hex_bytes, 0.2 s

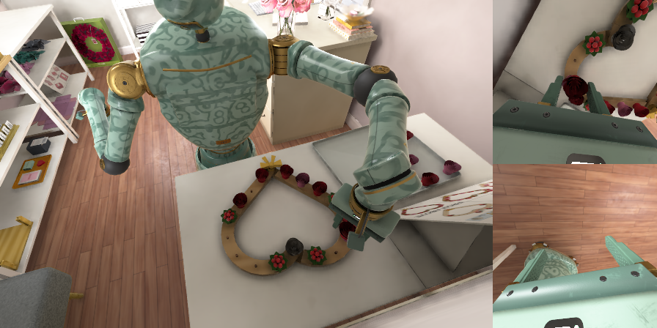R -657 700 808, -9 98 16, -50 -19 85, 110. L 200 514 217, 0 100 2, -71 -1 70, 45. Base. Camera 1398, -5 77 64, 100 6 0

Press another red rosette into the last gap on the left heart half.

80080080080080080000091A7F58477FE80183DB19800800800
